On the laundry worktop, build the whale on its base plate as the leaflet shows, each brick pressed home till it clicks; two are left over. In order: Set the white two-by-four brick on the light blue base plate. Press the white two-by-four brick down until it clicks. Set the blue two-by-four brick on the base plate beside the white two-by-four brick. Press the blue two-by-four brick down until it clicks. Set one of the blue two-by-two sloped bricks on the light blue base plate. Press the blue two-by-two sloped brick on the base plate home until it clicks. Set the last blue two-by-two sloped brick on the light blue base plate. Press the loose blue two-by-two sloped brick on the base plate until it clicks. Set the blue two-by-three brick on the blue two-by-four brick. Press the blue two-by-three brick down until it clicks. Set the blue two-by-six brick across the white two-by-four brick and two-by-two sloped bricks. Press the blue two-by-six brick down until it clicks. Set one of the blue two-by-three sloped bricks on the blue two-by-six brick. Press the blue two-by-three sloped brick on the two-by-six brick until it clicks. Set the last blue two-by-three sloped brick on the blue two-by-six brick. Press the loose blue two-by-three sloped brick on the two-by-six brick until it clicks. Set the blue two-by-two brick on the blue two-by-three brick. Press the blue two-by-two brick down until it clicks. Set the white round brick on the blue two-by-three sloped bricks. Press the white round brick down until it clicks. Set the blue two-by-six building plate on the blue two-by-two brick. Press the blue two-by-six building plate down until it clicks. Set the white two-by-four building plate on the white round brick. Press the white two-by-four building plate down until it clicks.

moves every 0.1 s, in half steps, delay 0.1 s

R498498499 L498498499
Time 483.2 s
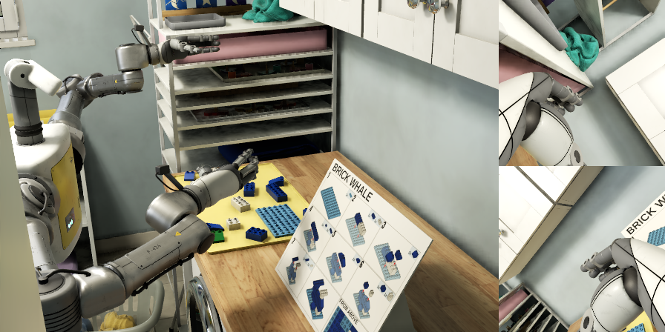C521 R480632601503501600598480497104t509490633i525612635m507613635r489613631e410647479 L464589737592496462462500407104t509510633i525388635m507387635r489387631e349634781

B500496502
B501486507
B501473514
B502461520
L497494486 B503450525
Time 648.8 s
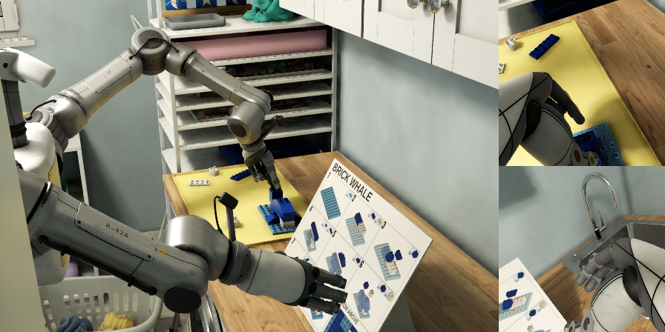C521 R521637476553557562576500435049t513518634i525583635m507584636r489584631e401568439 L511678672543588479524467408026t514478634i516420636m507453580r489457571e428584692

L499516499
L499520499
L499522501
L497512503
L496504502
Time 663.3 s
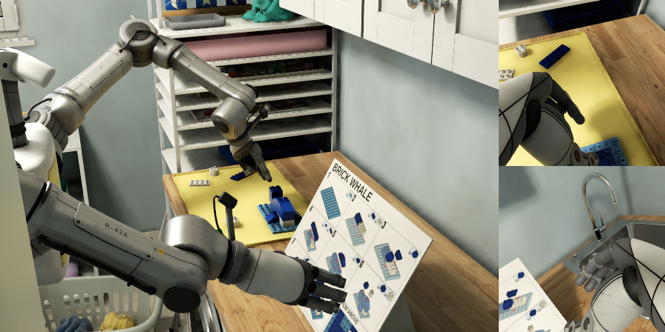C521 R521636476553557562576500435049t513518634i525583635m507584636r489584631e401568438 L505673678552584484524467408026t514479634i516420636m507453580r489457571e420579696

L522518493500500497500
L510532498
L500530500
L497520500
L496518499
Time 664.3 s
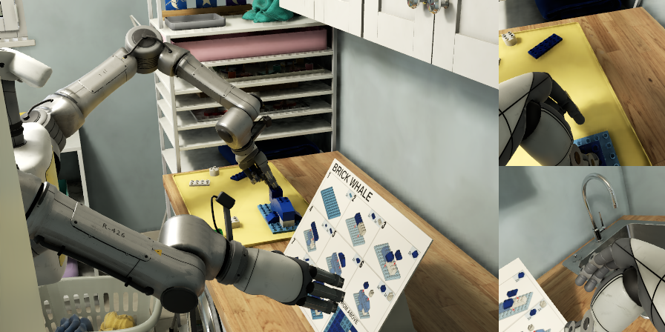C521 R520636476553557562576500435049t513518634i525583635m507584636r489584631e402568438 L509679677555581482523464409028t514481634i516420636m507453580r489457571e424584695

L499520499t500497501
L499506499
L499492499t500496501
L496480499e505482486
L480470504
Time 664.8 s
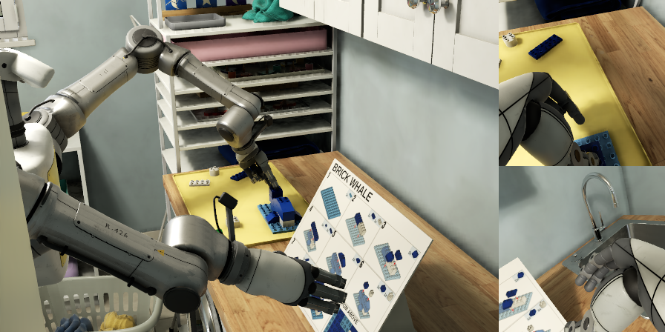C521 R521637476553557562576500435049t513518634i525583635m507584636r489584631e402568438 L509678677554582482523465409026t514478635i516420636m507453580r489457571e424583695

L465466509t500501500
L471476509
L486492506
hold
hold
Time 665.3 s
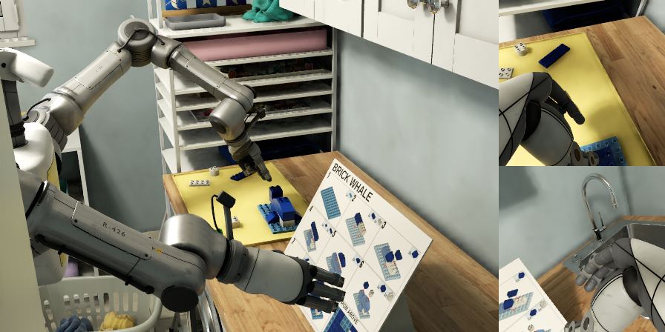C521 R521636476553557562576500435049t513518634i525583635m507584636r489584631e401568438 L504673678554583484523467409026t514478635i516420636m507453580r489457571e419579696

hold
hold
L510496498501500499500
L525502496503498497500
L522518496
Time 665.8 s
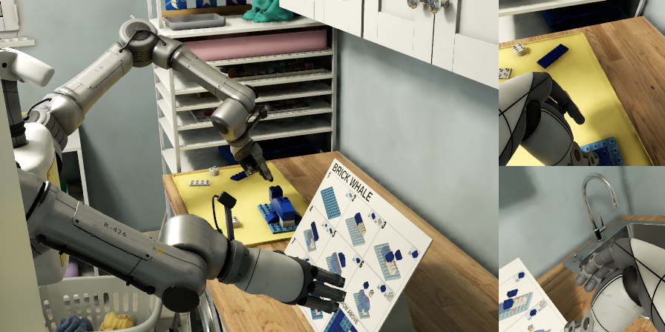C521 R521636476553557562576500435049t513518634i525583635m507584636r489584631e401568439 L507673678554583485524468408026t514478635i516420636m507453580r489457571e422579695

L510532498500500497500
L500530500500500497500
L496520499
L496516499
L499522499
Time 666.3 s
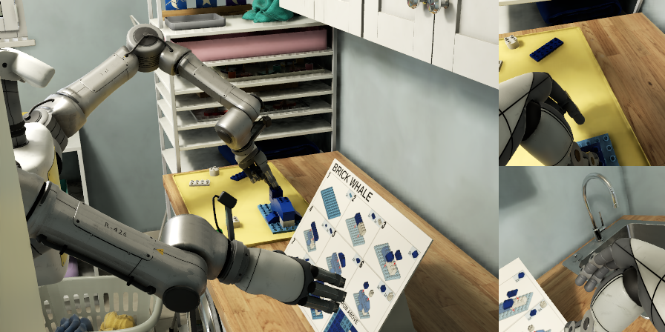C521 R520636476553557562576500435049t513518634i525583635m507584636r489584631e401568439 L509678677556581485523467409026t514478634i516420636m507453580r489457571e425582694

L499530499
L499534499
L499536499t500501500
L499532499
L499520499
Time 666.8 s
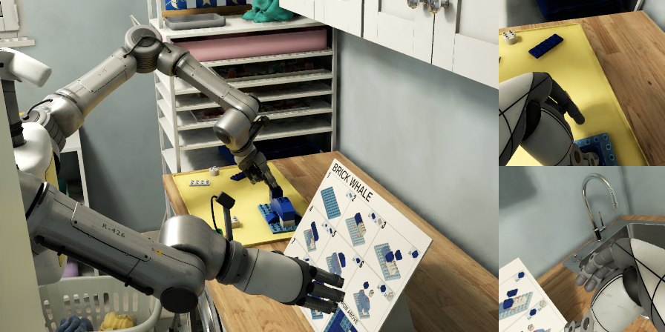C521 R520636476553557562576500435049t513518634i525583635m507584636r489584631e402568439 L509679677558580483523464410027t514480633i516420636m507453580r489457571e424584695

L500506497
L498492496t500499501
L496480499t500499501e505482486
L479468505
L464466510
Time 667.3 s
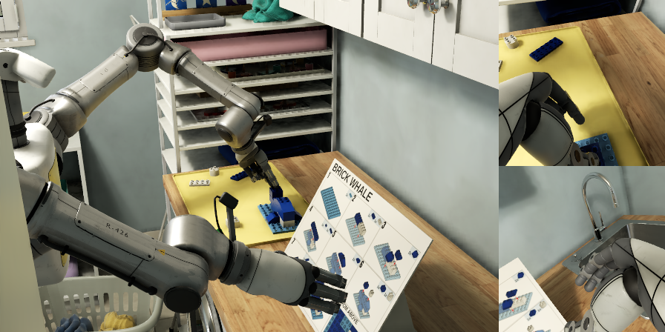C521 R521637476553557562576500435049t513518634i525583635m507584636r489584631e402568439 L509677677555582484523467409026t514479634i516420636m507453580r489457571e424582694

L471478509
hold
hold
hold
hold
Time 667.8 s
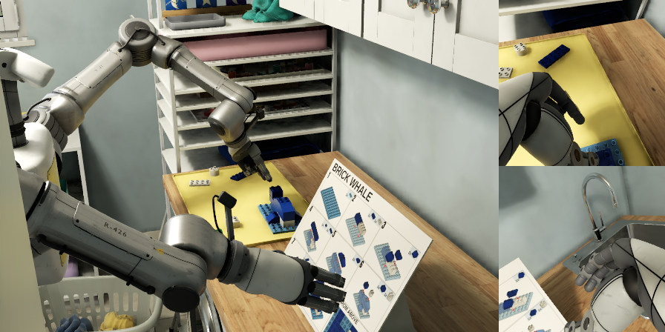C521 R521637476553557562576500435049t513518634i525583635m507584636r489584631e402568438 L505673678555582485524468408026t514478634i516420636m507453580r489457571e420578696

hold
L510496498508500500500
L524498495514498499500
L524512492513498501500
L512526495513500501500
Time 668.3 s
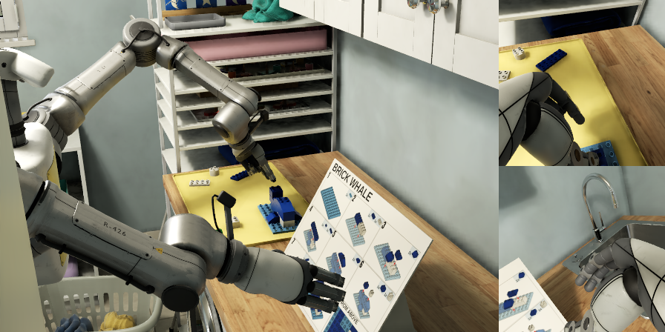C521 R521636476553557562576500435049t513518634i525583635m507584636r489584631e402568439 L508674677555583492524474406026t514478634i516420636m507453580r489457571e425579691

L503526500
L497518503
L494516503
L496520502
L500524500
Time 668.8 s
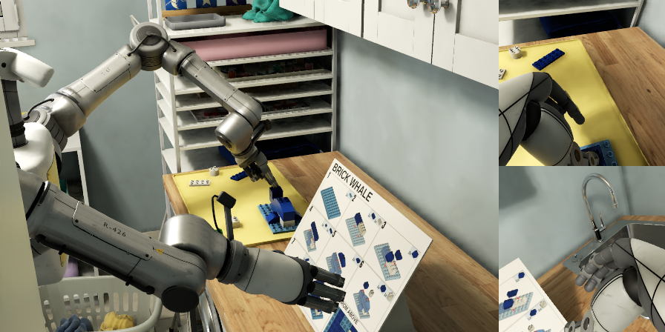C521 R520636476553557562576500435049t513518634i525583635m507584636r489584631e401568439 L509678677556583494524477406026t514478634i516420636m507453580r489457571e428580690

L499528501t500501500
L499530501
L499526501
L499514501504500504500
L500502500t499503501
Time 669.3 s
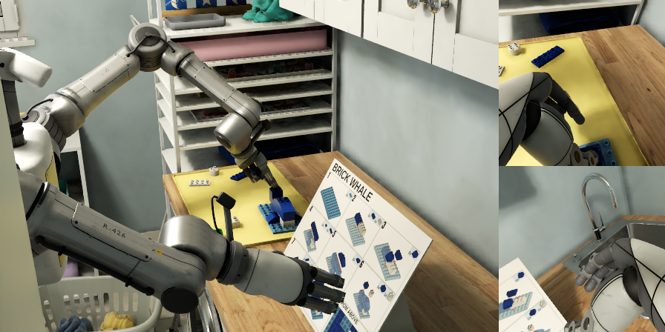C521 R520636476553557562576500435049t513518634i525583635m507584636r489584631e402568439 L509678677557582493524475406025t514477633i516420636m507453580r489457571e428581691

L500490500
L496478499
L479466502
L465466506t500499500e475474507
L472478507
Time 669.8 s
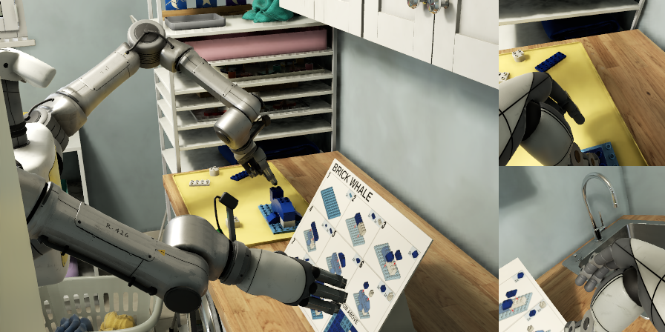C521 R521637476553557562576500435049t513518634i525583635m507584636r489584631e401568439 L507674678555583494524477406028t514480634i516420636m507453580r489457571e426579691

hold
hold
hold
hold
hold
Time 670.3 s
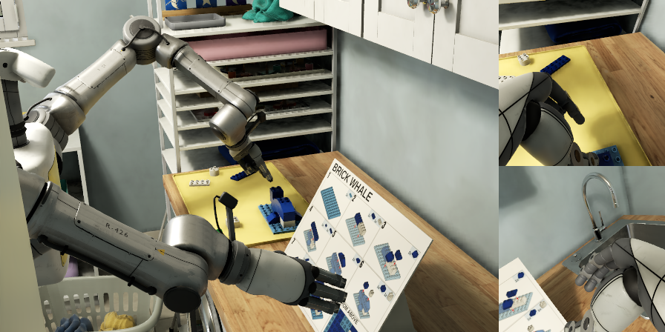C521 R521637476553557562576500435049t513518634i525583635m507584636r489584631e402568438 L505672678555583495524478406027t514479634i516420636m507453580r489457571e423576691

L484500515501496499500t499503500i500497500
L475504531503490497500t499506500i500494500
L464510546505482494500
L455514556510478492500e483522528
L449514559511472491500e484528529
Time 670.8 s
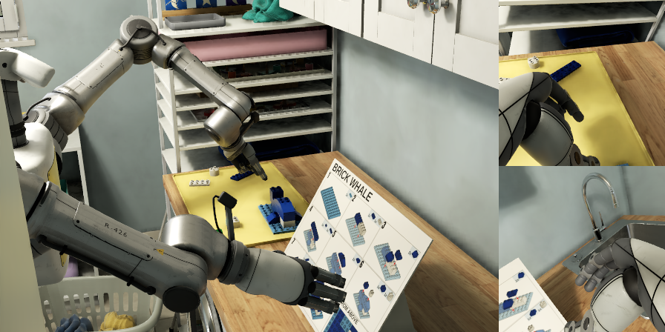C521 R521637476553557562576500435049t513518634i525583635m507584636r489584631e401568439 L498674687558581504534481408035t513484634i516414636m507453580r489457571e419578696

L449514559511468491500e494518516
L452512556514468491500
L455512553515468492500e503524511
L457514550514466494500e502532515
L459514552514466494500e506532511
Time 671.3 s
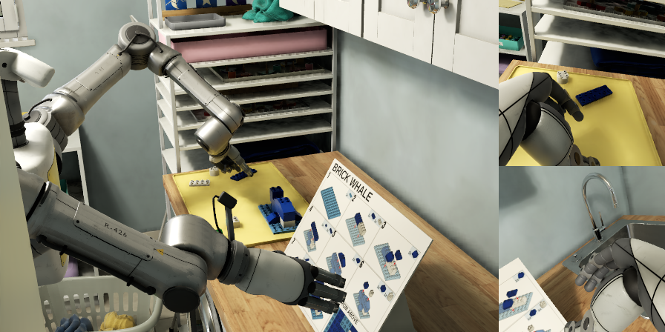C521 R521637476553557562576500435049t513518634i525583635m507584636r489584631e402568438 L487677701560575528556486418035t513485634i516414636m507453580r489457571e418582699

L459512552515466495500
L460512550517468496500
L460512550515468498500
L460514553515466498500
L458514556515466498500
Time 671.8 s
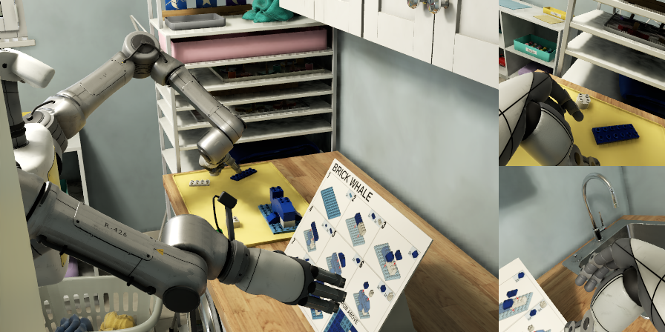C521 R521636476553557562576500435049t513518634i525583635m507584636r489584631e401568439 L476680716550567555577494437035t513485634i516414636m507453580r489457571e419588701

L456514557515468498500
L456512557513472498500
L459512554511474499500
L467510546508480500500
L476508532506488500500
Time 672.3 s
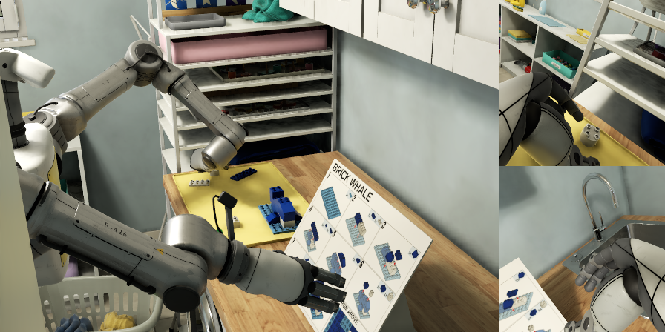C521 R521636476553557562576500435049t513518634i525583635m507584636r489584631e401568439 L465683732533559574591499459035t513485634i516414636m507453580r489457571e419594704

L485502516
L493500505501498501500
hold
hold
hold
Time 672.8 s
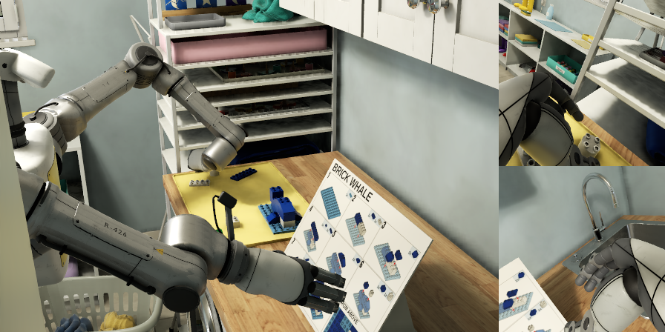C521 R521636476553557562576500435049t513518634i525583635m507584636r489584631e401568439 L463684735530557576593500463035t513485634i516414636m507453580r489457571e419596705

hold
hold
L500500500
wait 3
L499508513t501495500i500504500
L500520524499498499500t501491500i500507500e510514498
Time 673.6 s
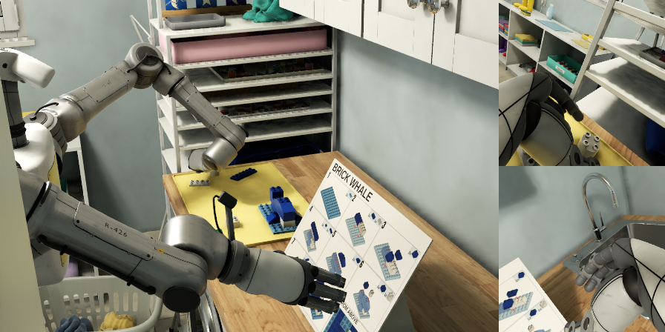C521 R521636476553557562576500435049t513518634i525583635m507584636r489584631e401568439 L463684735530557576593500463035t513485634i516414636m507453580r489457571e419596705

L501528525t502488500i500510500e511522499
L504528520t502489500i500511500e507528504
L501522511t501490500i500512500e502528507
L499512504t500498499i501505499e499522507
Lt500493498i501510498m500500498r500500498e499514504
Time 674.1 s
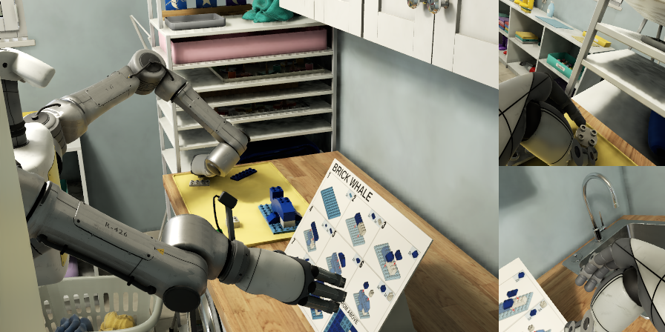C521 R521636476553557562576500435049t513518634i525583635m507584636r489584631e402568438 L464691740530558576593500464016t515471635i516426636m507453580r489457571e420602705

Lt501487496i502515495m500500496r500500497
Lt501483495i502516495r500500497
Lt501482495i502517495m500500497r500500497
Lt501483495m500500497r500500497
L499496501t501483496m500500497r500500497
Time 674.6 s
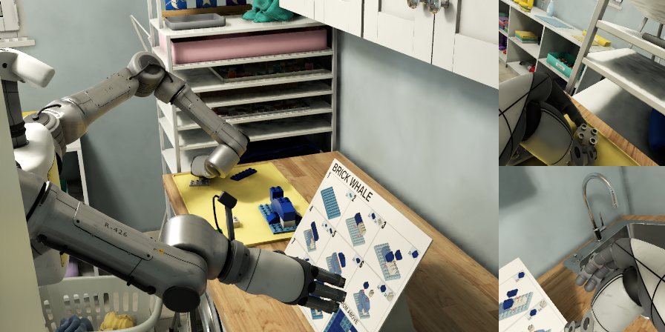C521 R521636476553557562576500435049t513518634i525583635m507584636r489584631e401568439 L464691740530558576593500464014t515471634i516429635m507453576r489457567e420603706

L497486500t501483496m500500497r500499497
L499470499t501483496m500500497r500499497
L501448493500502500500t502483495m500500497r500499497
L508430483500506500500t501483495m500500497r500499497
L519424461500508500500t501483495m500500497
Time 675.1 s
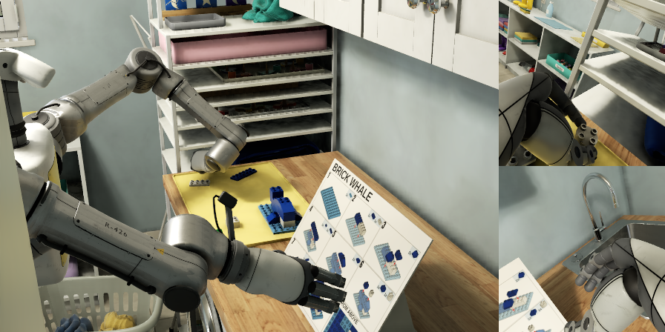C521 R521636476553557562576500435049t513518634i525583635m507584636r489584631e401568439 L464686740530558576593500463014t515471634i516428635m507453571r489456563e417599707

L531430439500510500500t501483495m500499498r500499498
L541448421503512500500t501483495m500499498r500498499e535468464
L547466413503512500500t501483495e553474451
L551482408500512500500t501483495e558486447
L549492407500514500500t501483495
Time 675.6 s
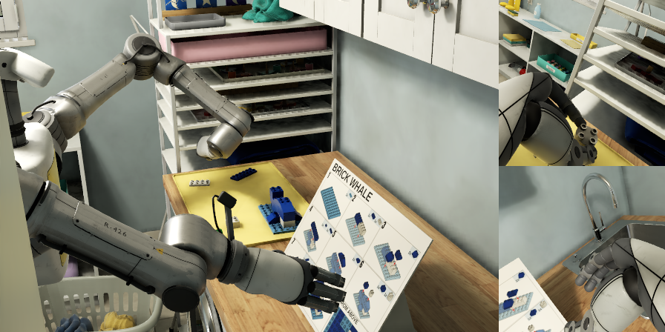C521 R521637476553557562576500435049t513518634i525583635m507584636r489584631e402568439 L475669720539557572588500453014t515470634i516428635m507452567r489453560e424588697

L549496407500514500500t501483495
L549500407500516500500t501483495
L549500407500516500500t501484495
L549500410499516499500t501484495
L551498408499514499500t501483495
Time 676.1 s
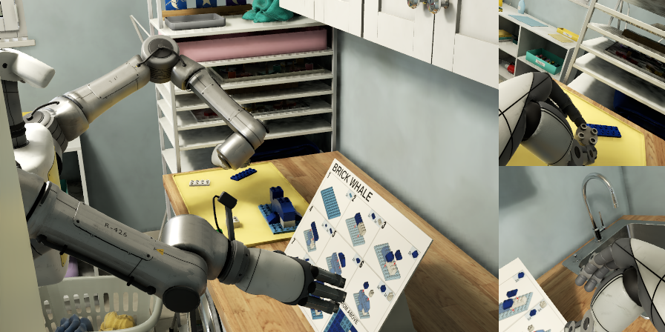C521 R521637476553557562576500435049t513518634i525583635m507584636r489584631e401568439 L488669697547557567582500443014t515470634i516428635m507452567r489453560e436589686

L548498408500514500500t501483495
L548500408500516500500t501483496e547500424
L549500407500516500500t501483495e544498418
L549498407499514499500t501483495e540508423
L549498410499512499500t501483495e535504416
